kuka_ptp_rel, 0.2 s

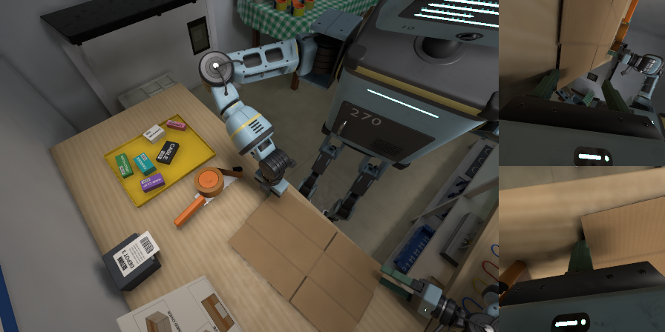R joints 110 45 -121 120 -106 63 86, 377 -209 15, -1 0 -100, 13 99 0, 0. L joints 60 58 -62 88 -47 66 -5, 429 223 51, -12 -89 -45, -5 -44 90, 80. Torso joints 464. Base. Camera 709 -77 782, -43 -29 -85, -56 83 0

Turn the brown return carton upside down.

R: PTP_REL {A1 0.46, A2 0.27, A3 0.62, A4 0.61, A5 0.83, A6 0.19, A7 0.00}
R: GRIP(0.3)
L: PTP_REL {A1 0.11, A2 0.19, A3 -0.09, A4 0.43, A5 -0.44, A6 -0.37, A7 0.19}
L: GRIP(79.9)
